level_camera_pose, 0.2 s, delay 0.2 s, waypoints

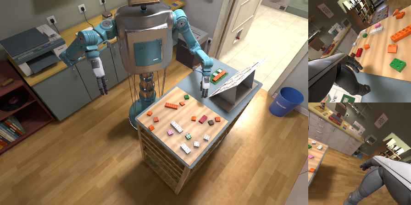R -258 657 618, 0 100 0, 26 0 -96, 96, tips 15 -12 123, 21 106 124, 4 106 125. L 351 1020 864, 0 100 0, -6 0 100, 51, tips 15 -14 125, 24 -80 126, 6 -80 126. Base. Camera 1099, -1 80 61, 100 1 0
R436664405500600500526500404096t500500500i500500500m500500500 L588755466500600500494500600051t500500500i500500500m500500500 B500500500

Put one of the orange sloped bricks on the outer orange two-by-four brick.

R435664405500600500526500404096 L577755460500600500478500598051
